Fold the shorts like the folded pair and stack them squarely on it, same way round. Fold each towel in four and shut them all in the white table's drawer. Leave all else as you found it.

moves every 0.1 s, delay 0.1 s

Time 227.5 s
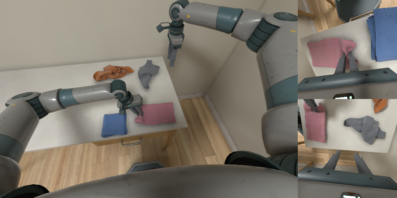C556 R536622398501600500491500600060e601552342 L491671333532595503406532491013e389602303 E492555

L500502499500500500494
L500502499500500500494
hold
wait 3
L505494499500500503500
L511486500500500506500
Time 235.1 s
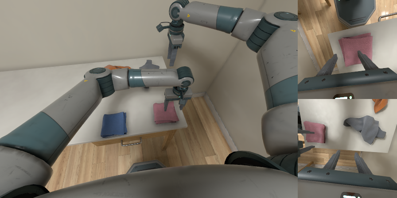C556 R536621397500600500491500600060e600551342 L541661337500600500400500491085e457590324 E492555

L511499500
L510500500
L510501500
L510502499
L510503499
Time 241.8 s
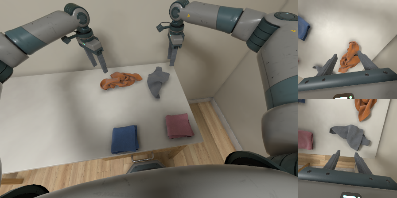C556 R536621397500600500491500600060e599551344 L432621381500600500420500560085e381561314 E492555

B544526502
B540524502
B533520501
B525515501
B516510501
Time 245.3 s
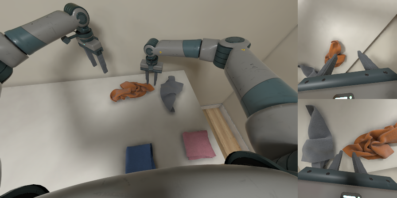C556 R507660385500600500402500518040e580574346 L432621381501600500420500560085e383561311 E492555

R500531499
R500522498
hold
hold
R501500499
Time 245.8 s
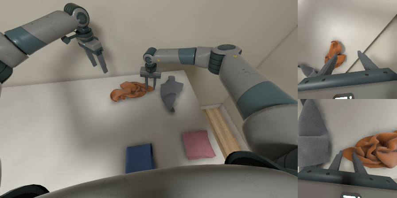C556 R506670385500600499401500513040e578579345 L432621381501600500420500560085e383561311 E492555

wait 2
R501500499
R501501499
hold
R501501499
R500501499
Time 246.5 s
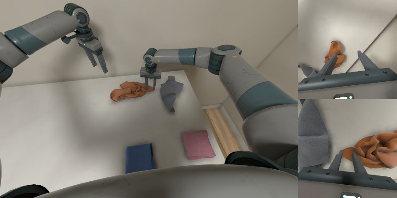C556 R506670385500600500401500513040e578579345 L432621381501600500420500560085e383561311 E492555

hold
R500502499
R501501499
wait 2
R501503499502500506500
R501504499502500510500
R501504499502500510500
R501503499501500506500
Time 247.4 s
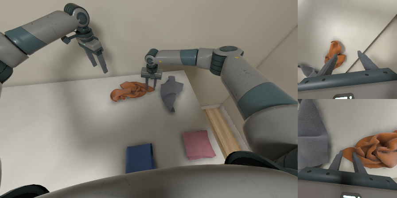C556 R506671385493600501401493513040e584581344 L432621381501600500420501560085e383561311 E492555

hold
hold
hold
hold
hold
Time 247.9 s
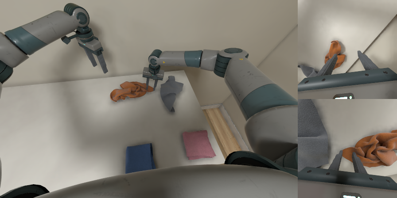C556 R506671385490599501401490513040e585581343 L432621381501600500420500560085e383561312 E492555

R501502499
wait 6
R501502499500500500490
R501502499500500500490
R501502499500500500490
R501502499501500500490
R501502499501500500490
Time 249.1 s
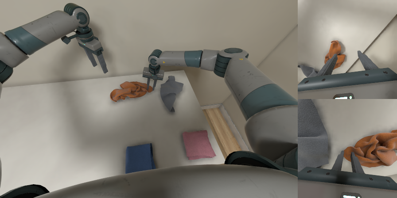C556 R506671385490599502401490513020e585581343 L432621381501600500420500560085e383561311 E492555

R501502499500500500490
R501502498500500500491
R501502498500500500494
R501502498500500500495
hold
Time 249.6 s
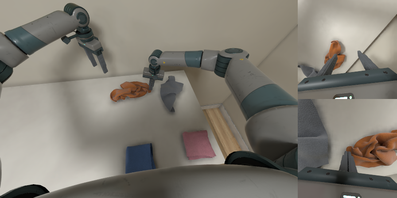C556 R506671385489599502401489513001e585581343 L432621381501600500420500560085e383561311 E492555

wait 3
R504502494500503498500
R507502488499506497500
R509501483499508496500
R510501481498509496500
R510501481498509496500
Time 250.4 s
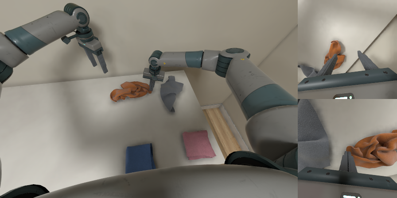C556 R508671382492600502402492519001e587581343 L432621381501600500420500560085e383561311 E492555

R510501482498509496500
R511501481499509496500
R511501481499509496500
R511501481499509496500
R510501482498509496500
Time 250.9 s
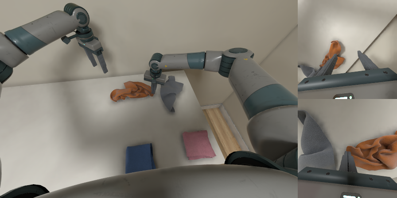C556 R512671375497600501405497532001e590580342 L432621381501600500420500560085e383561311 E492555

R507501487
R504501492
hold
hold
hold
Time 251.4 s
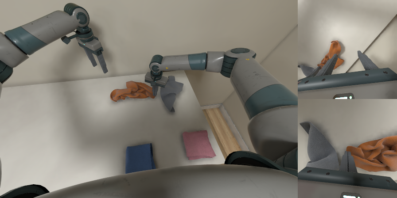C556 R514671371500600500408500538001e591580342 L432621381501600500420500560085e383561311 E492555

R498495499
R494489501
R488485503
R486484505
R488488504
hold
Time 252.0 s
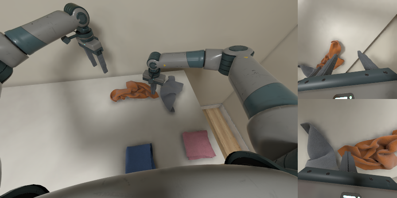C556 R510667373500600500408500538001e587578343 L432621381501600500420500560085e383561311 E492555

hold
hold
R501499499500500500539
hold
hold
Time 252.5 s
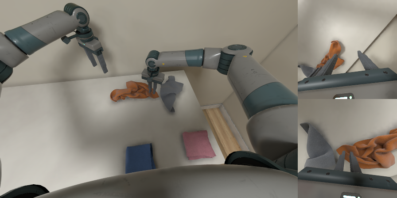C556 R509666373500600500408500538040e587578344 L432621381501600500420500560085e382561311 E492555

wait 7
R501499499
hold
hold
R501499499
hold
hold
R506500497500501500496
R511500494500502500500
R515503493501503500500
